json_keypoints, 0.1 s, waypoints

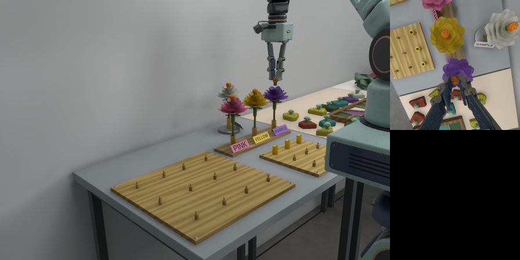R 565 -295 221, 0 0 -100, 100 0 0, 17. Base. Camera -254 817 475, 71 -62 -32, -67 -75 -4
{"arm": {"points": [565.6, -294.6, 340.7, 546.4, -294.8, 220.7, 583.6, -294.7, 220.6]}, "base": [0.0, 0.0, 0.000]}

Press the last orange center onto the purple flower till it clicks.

{"arm": {"points": [571.3, -302.1, 336.2, 556.2, -302.5, 216.3, 584.7, -302.4, 216.1]}, "base": [0.3, 0.0, 0.000]}
